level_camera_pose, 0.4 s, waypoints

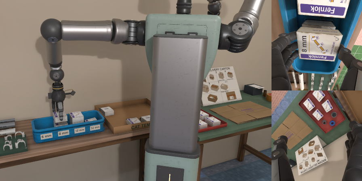R 467 195 1570, 0 100 0, -98 0 21, 126, tips 0 -75 145, 23 74 147, 0 74 147, -23 74 147. L -424 567 1327, -1 100 2, 43 2 -90, 80, tips 0 52 145, 23 -45 147, 0 -45 147, -23 -45 147. Base. Camera 1488, 1 30 95, 100 -2 0
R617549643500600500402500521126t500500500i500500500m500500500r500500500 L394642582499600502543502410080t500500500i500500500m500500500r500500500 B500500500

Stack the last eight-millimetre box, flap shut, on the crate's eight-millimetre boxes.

R616549643 L394646582498600503543503410082t500501500i500499500m500499500r500499500
